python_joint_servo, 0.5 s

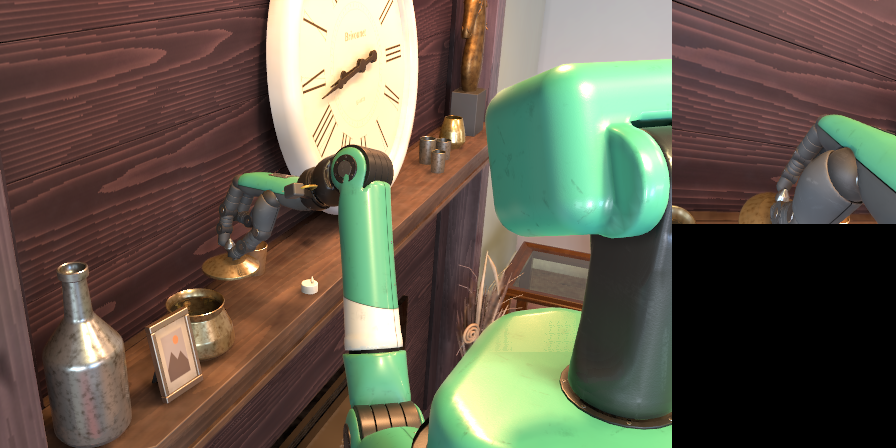R joints 51 59 91 42 -96 -2, 673 -436 114, 45 20 -87, 87 -31 38, 3, tips 21 40 153, 25 73 154, 9 56 79. Camera -2 390 580, 47 -80 -38, -86 -51 1
arm.servo_j([0.891, 1.022, 1.583, 0.741, -1.678, -0.036])
arm.gripper.move(0.003)
arm.move_thumb(0.021, 0.040, 0.153)
arm.move_index(0.025, 0.073, 0.154)
arm.move_middle(0.009, 0.056, 0.079)

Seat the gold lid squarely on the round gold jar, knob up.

arm.servo_j([0.818, 1.003, 1.851, 0.711, -1.845, 0.155])
arm.gripper.move(0.000)
arm.move_thumb(0.023, 0.051, 0.149)
arm.move_index(0.026, 0.063, 0.151)
